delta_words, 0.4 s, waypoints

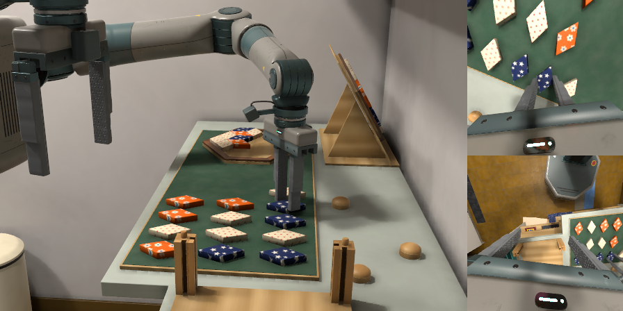R -216 236 723, 0 100 0, 37 0 93, 128. L 112 469 1086, 0 100 0, -47 0 88, 40. Base. Camera 500, 0 32 95, 100 0 0

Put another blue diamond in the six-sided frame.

R away 1 tipaway 0 L left 5 up 30 away 15 cw 1 close 10 B500500500
